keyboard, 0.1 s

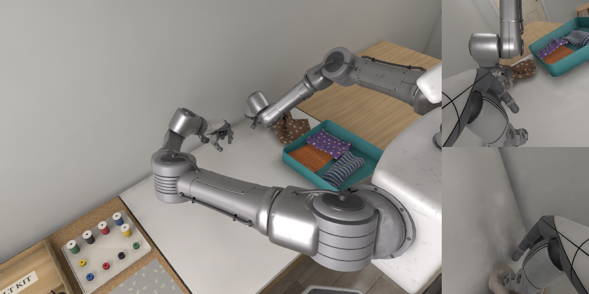R 142 963 1132, 57 79 24, -66 26 71, 13, tips 15 30 134, 16 72 135, 7 47 80, -11 44 71. L -28 857 887, 19 98 5, -71 17 -68, 17, tips 15 -27 134, 17 -74 136, 7 -47 80, -11 -44 71. Base. Camera 1783, -4 70 71, 100 5 0

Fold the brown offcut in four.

R> d1 s1
